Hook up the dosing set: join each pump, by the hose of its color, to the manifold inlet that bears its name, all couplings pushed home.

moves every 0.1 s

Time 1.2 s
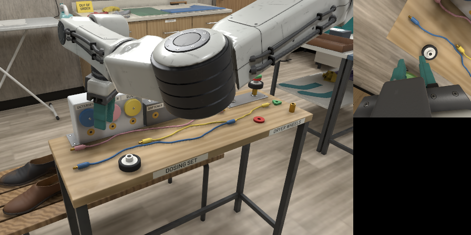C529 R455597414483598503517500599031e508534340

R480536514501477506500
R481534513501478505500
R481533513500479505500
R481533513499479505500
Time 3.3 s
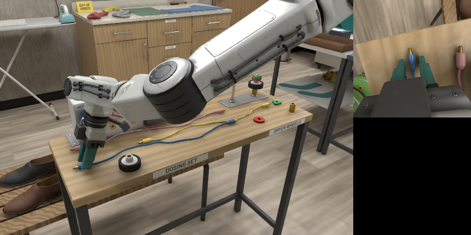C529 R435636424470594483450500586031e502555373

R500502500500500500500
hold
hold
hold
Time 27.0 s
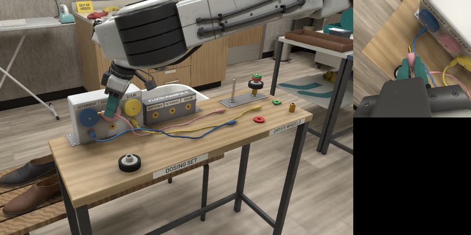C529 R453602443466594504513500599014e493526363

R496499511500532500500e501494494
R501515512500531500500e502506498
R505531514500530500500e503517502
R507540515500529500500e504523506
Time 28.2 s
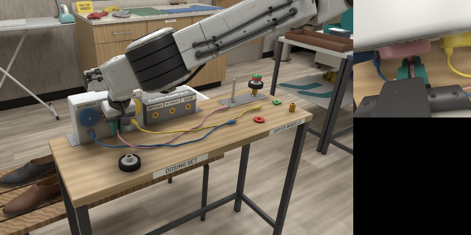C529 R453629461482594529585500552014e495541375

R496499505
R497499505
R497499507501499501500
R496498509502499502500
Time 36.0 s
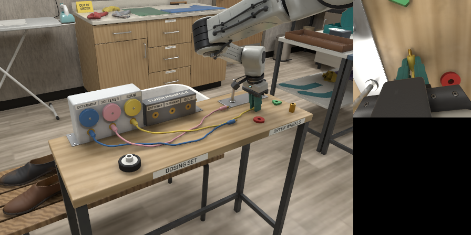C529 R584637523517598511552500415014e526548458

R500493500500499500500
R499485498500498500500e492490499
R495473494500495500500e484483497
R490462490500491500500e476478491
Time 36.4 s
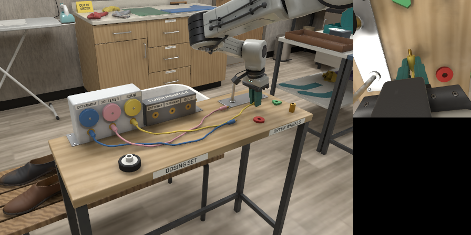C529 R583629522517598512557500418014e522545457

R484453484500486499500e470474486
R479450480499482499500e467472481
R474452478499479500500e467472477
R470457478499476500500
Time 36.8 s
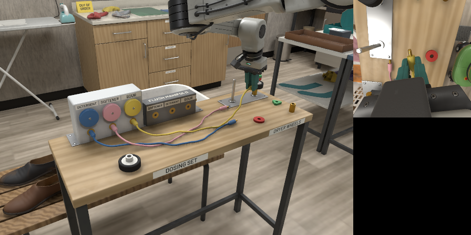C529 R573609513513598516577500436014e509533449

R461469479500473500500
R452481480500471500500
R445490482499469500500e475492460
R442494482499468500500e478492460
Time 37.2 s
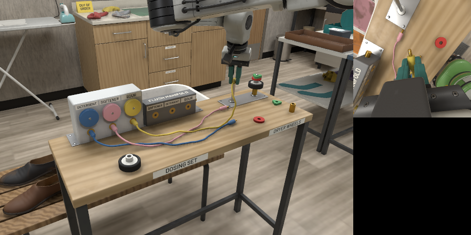C529 R552601505505598520597500475014e497528433

R442499483500469500500e482497460
R446503484500470500500e486500463
R455512488500472500500e493507472
R465523492500475500500
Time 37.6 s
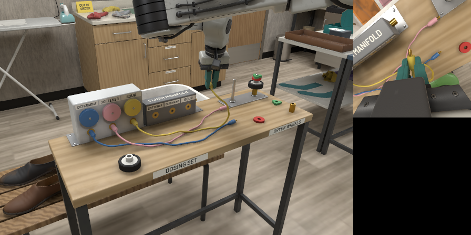C529 R531604498497598521598499518014e492528418

R476534495499479500500
R482541497500481501500
R485542499500483501500e508525499
R486539501500485500500e509523501
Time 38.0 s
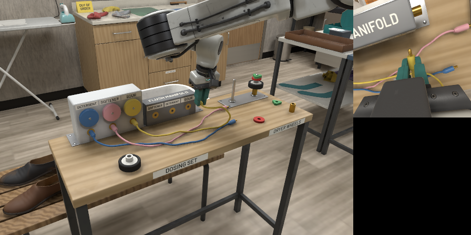C529 R523621497491598518590500544014e494539415

R487530506500489500500e508517504
R489521510500493500500e507511507
R490511511
R493504511501499501500
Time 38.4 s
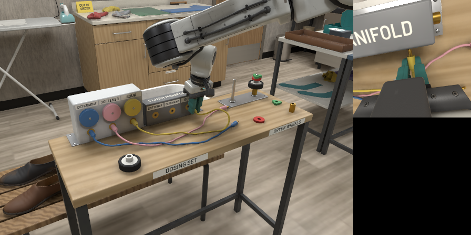C529 R518629501489598517585500552014e497544417

R494500510
R495499508
R497499505
R497499505
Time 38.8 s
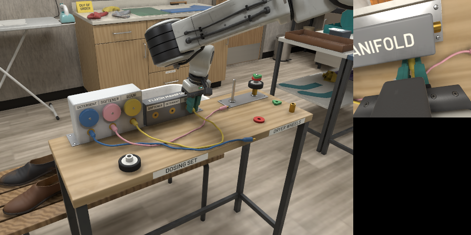C529 R517629504489598518585500553014e498544419

R496499506501500501500
R495499508502500501500
R494499509
R492498511503500501500
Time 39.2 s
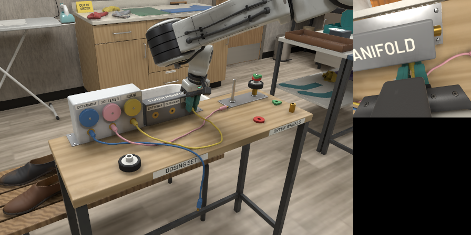C529 R516629505489598518585500553014e498544420

R491498513504500502500
R491498513
R490498514
hold
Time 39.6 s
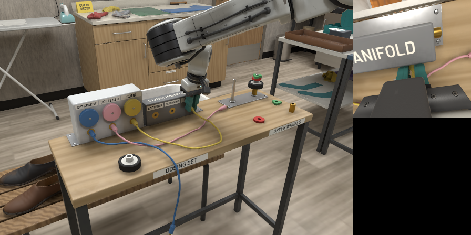C529 R516629505489598517585500552014e499545421

R492498511504500502500
R495499507503500502500
R497499504502500501500e499497500
R499500500501500500500e498497499
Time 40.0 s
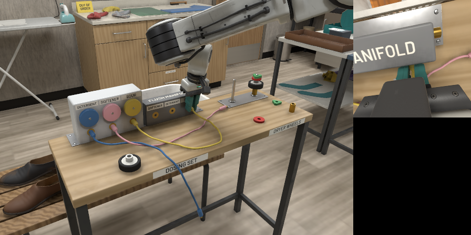C529 R516629505490598517585500552014e498544421

R500500500
hold
hold
hold
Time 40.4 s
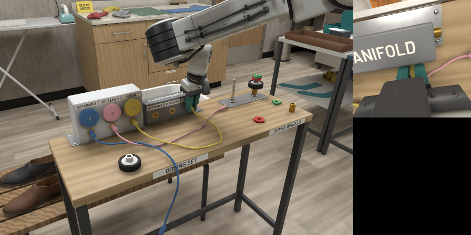C529 R516629505490598517585500552014e498544421

hold
hold
hold
hold
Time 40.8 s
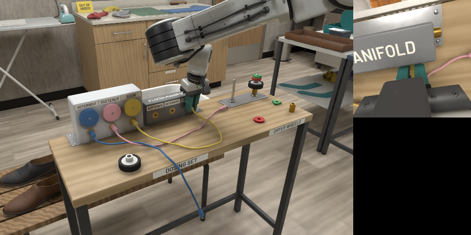C529 R516629505490598517585500552014e498544421

hold
hold
hold
hold
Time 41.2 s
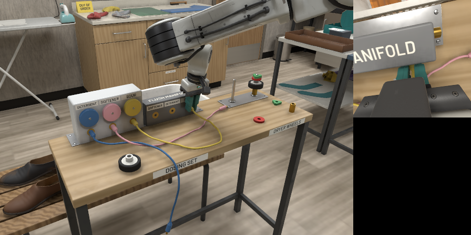C529 R516629505490598517585500552014e498544421

hold
hold
hold
hold
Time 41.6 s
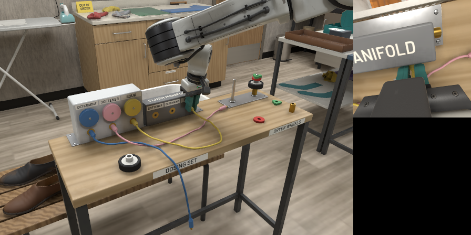C529 R516629505490598517585500552014e498544421

hold
hold
hold
hold
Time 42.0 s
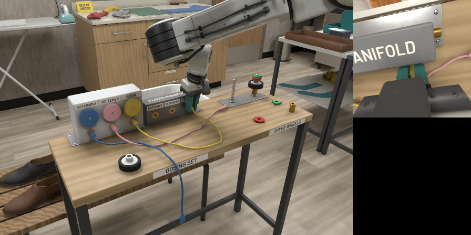C529 R516629505489598518585500552014e498544421

hold
hold
hold
hold
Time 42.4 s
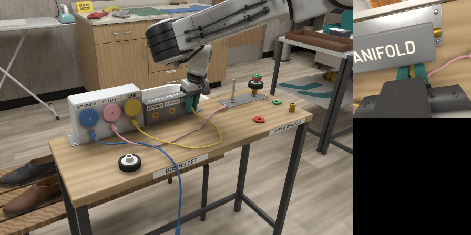C529 R516629505489598518585500552014e498544421

hold
hold
hold
hold
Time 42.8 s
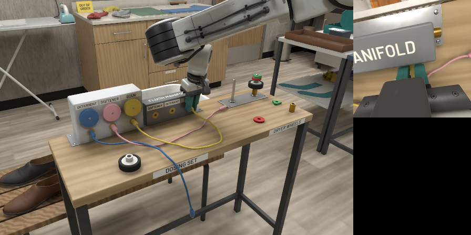C529 R516629505489598518585500552014e498544421

hold
hold
hold
hold
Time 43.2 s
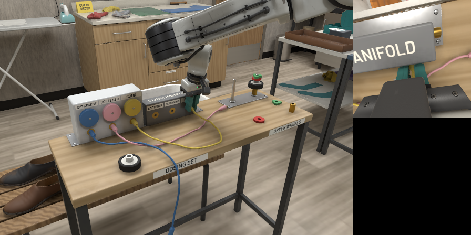C529 R516629505489598518585500552014e498544421

hold
hold
hold
hold
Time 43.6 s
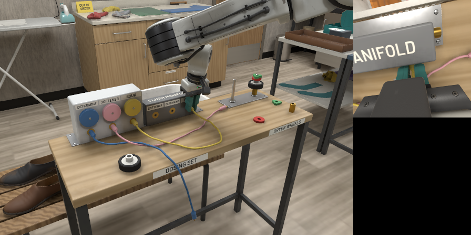C529 R516629505489598518585500552014e498544421

hold
hold
hold
hold
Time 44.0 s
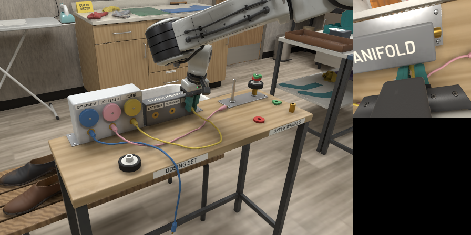C529 R516629505489598518585500552014e498544421

hold
hold
hold
hold
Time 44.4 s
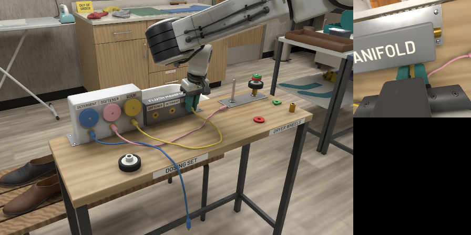C529 R516629505489598518585500552014e498544421

hold
hold
hold
hold
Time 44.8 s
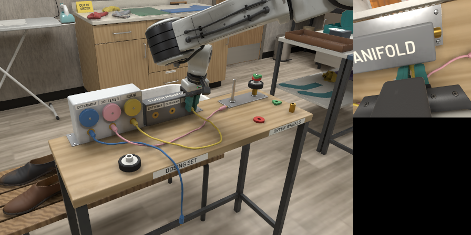C529 R516629505489598518585500552014e498544421

hold
hold
hold
hold
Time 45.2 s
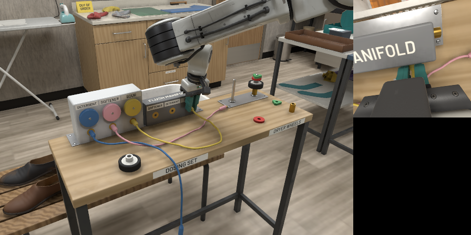C529 R516629505489598518585500552014e498544421

hold
hold
hold
hold
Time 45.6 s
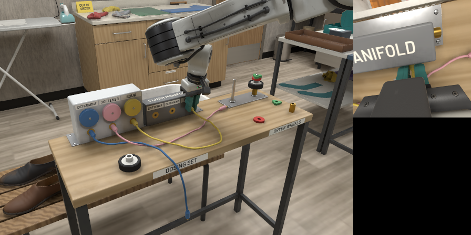C529 R516629505489598518585500552014e498544421

hold
hold
hold
hold
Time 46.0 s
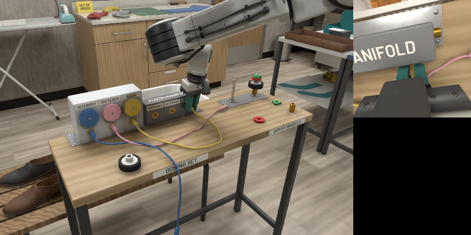C529 R516629505489598518585500552014e498544421

hold
hold
hold
hold
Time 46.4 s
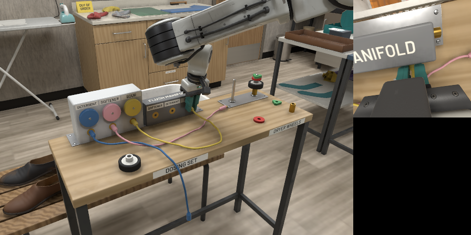C529 R516629505489598518585500552014e498544421

hold
hold
hold
hold
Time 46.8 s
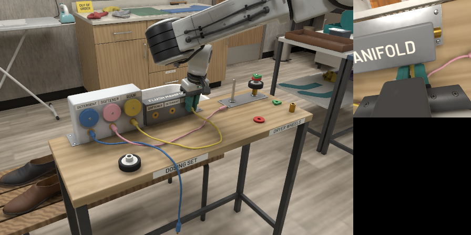C529 R516629505489598518585500552014e498544421

hold
hold
hold
hold
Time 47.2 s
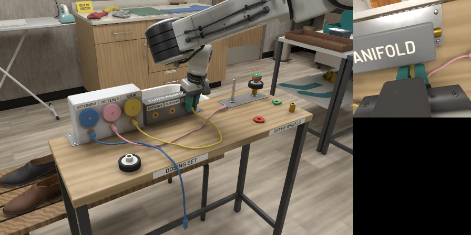C529 R516629505489598518585500552014e498544421

hold
hold
hold
hold
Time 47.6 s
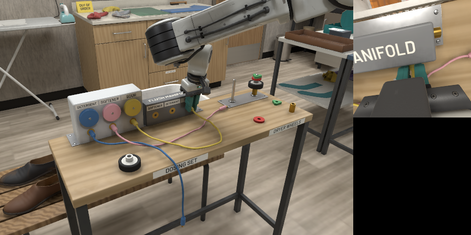C529 R516629505489598518585500552014e498544421

hold
hold
hold
hold
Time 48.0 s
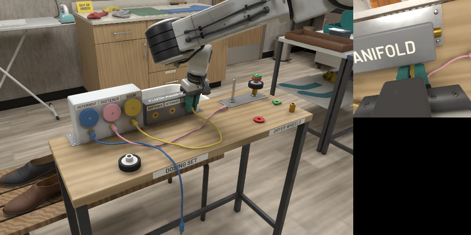C529 R516629505489598518585500552014e498544421

hold
hold
hold
hold
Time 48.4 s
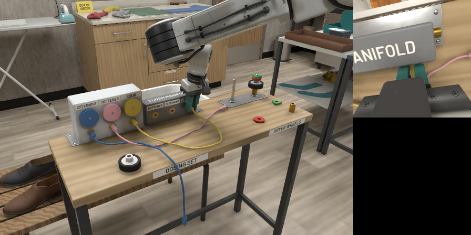C529 R516629505489598518585500552014e498544421

hold
hold
hold
hold
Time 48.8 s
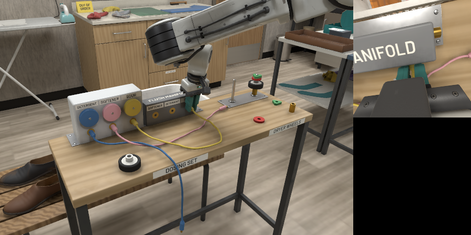C529 R516629505489598518585500552014e498544421

hold
hold
hold
hold
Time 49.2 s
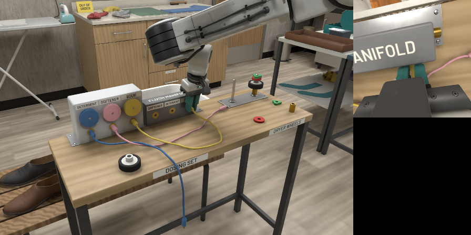C529 R516629505489598518585500552014e498544421

hold
hold
hold
hold
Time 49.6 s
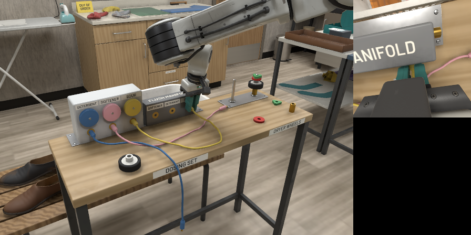C529 R516629505489598518585500552014e498544421

hold
hold
hold
hold
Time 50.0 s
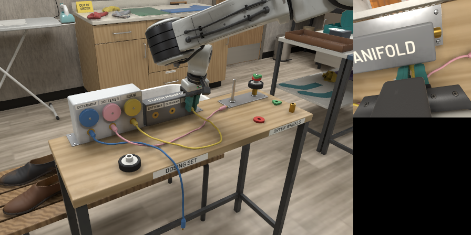C529 R516629505489598518585500552014e498544421

hold
hold
hold
hold
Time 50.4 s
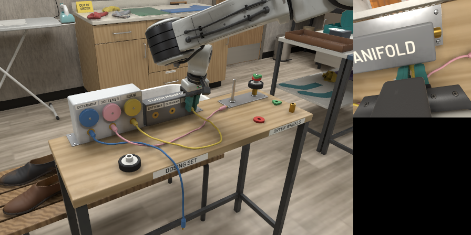C529 R516629505489598518585500552014e498544421

hold
hold
hold
hold
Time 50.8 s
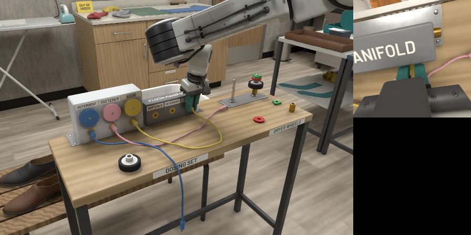C529 R516629505489598518585500552014e498544421

hold
hold
hold
hold
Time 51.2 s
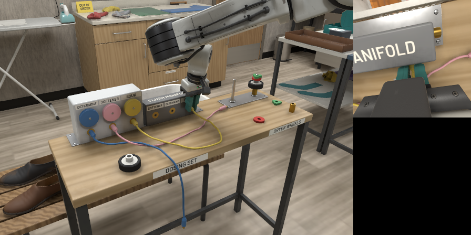C529 R516629505489598518585500552014e498544421

hold
hold
hold
hold
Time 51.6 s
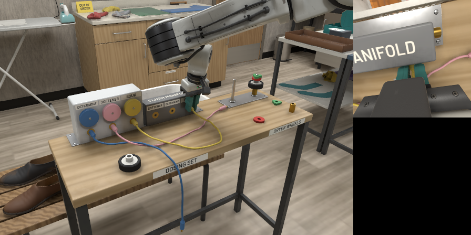C529 R516629505489598518585500552014e498544421

hold
hold
R500499500500500500511
hold
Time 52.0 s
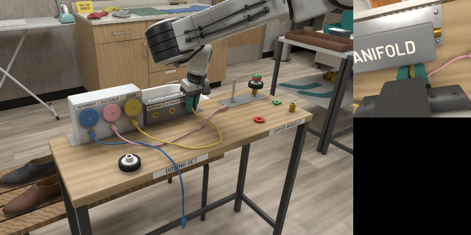C529 R516629505489598518585500552014e498544421

hold
hold
hold
R500500500
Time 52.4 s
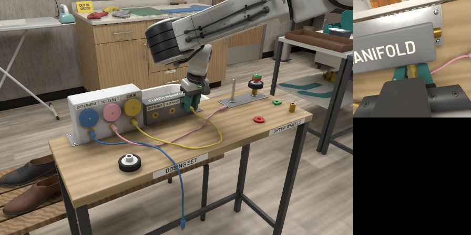C529 R516629505489598518585500552025e498544421

hold
R501497498
R503492495
R506487493500503500500
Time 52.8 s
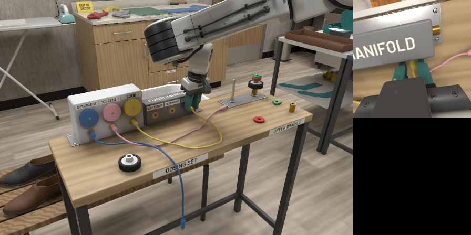C529 R517627504489598518585500552025e498543420

R510485493500506500500
R516485497500512500500
R520487501500519500503
R522491506500525500500e499490509
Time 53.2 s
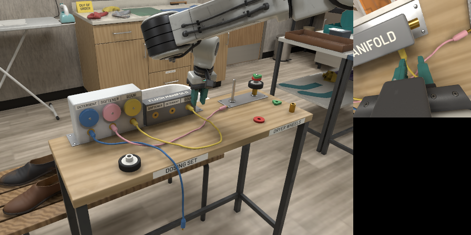C529 R522622503492598519593500537025e496540419

R524494510500528500504e501490514
R525496512500530500500
R524498513500531500500
R523503514500531500500
